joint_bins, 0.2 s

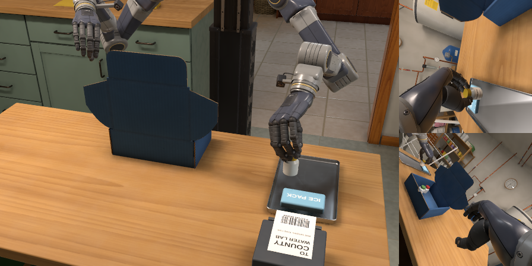R joints 92 46 -57 122 81 -74 -28, 430 -288 203, 45 12 -89, 71 55 44, 58, tips 15 11 124, 21 83 125, 4 84 125, -12 84 122, -27 86 109. L joints 52 50 -54 86 43 -66 -39, 619 311 91, 35 31 -88, -75 65 -7, 18, tips 15 -30 124, 21 -64 125, 4 -63 125, -13 -57 121, -28 -60 109. Torso joints 598. Base. Camera 1502 367 644, -83 -26 -50, -29 96 -1

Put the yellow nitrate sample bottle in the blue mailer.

128 128 128 128 128 128 128 154 128 128 128 128 128 128 128 128 128 128 128 128 128 128 128 123 136 132 149 125 107 148 9 128 128 128 128 128 128 128 128 128 128 128 128 128 128 128 128 128 128 128
